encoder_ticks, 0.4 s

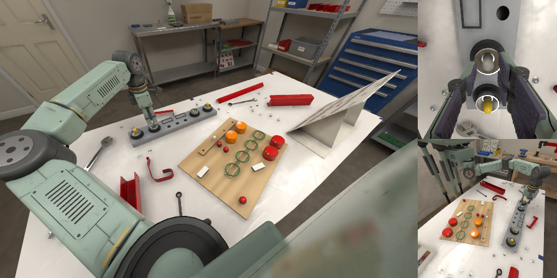R joints -38 102 83 82 79 98 41, 796 -45 86, 0 0 -100, -100 -5 0, 28. Torso joints 576. Base. Head -29 48. Camera 226 -38 504, 59 -32 -74, -48 -88 0
1619,3208,2993,2985,2944,3166,2512,28,576,0,0,2048,1719,2591

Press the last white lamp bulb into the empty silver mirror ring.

1628,3219,2967,3071,2921,3174,2535,28,576,0,0,2048,1720,2591
